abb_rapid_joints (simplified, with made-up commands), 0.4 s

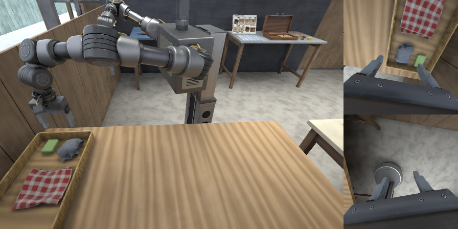R joints 120 41 -117 128 -71 13 -14, 428 -279 201, 0 0 -100, 13 -99 0, 66. L joints 110 13 -126 59 -73 33 32, 659 236 212, 0 0 -100, 97 -23 0, 91. Torso joints 728. Base. Camera 402 881 683, -27 -75 -61, -95 32 3
T_ROB_R: MoveAbsJ [119.8,41.4,-117.2,128.0,-71.4,13.4,-13.8], v10, fine, tool0;
T_ROB_R: g_MoveTo 66.5;
T_ROB_L: MoveAbsJ [110.3,12.7,-125.9,59.0,-73.0,32.9,32.0], v10, fine, tool0;
T_ROB_L: g_MoveTo 91.5;
Set_torso [727.6];
Set_base [0.0,0.0,0.0];

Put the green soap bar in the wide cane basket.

Stop;
